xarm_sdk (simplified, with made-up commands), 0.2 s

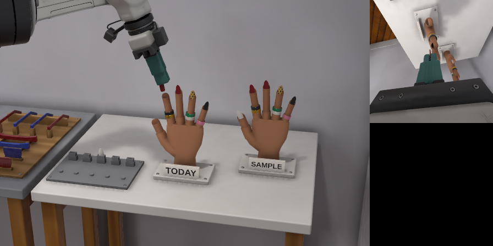R 887 -54 246, 9 -34 -94, 99 9 7, 2. Base. Camera -385 -508 711, 88 27 -39, 30 -95 0
arm.set_servo_cartesian([886.8, -53.8, 246.5, 175.8, 20.1, 93.6])
arm.set_gripper_position(18)
base.move(0.0, 0.0, 0.0)

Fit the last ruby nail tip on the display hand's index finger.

arm.set_servo_cartesian([890.1, -53.6, 242.1, 175.3, 20.3, 93.4])
arm.set_gripper_position(0)
base.move(0.1, 0.0, 0.0)
